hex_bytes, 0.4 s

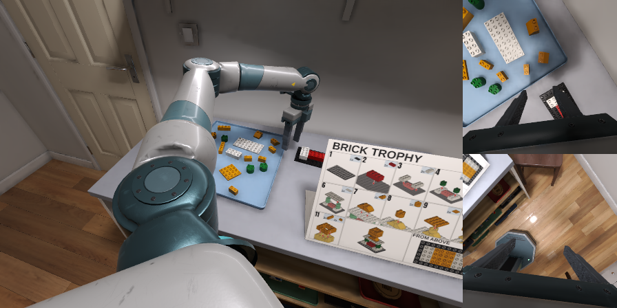R 463 345 -197, 0 100 0, 38 0 -93, 128. L 242 519 663, 1 100 0, 74 -1 68, 68. Base. Head 68 41. Camera 591, 0 66 75, 100 0 0

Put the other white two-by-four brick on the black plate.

8008008008008008000009E65AE7E98037F5B8A773800800800800800
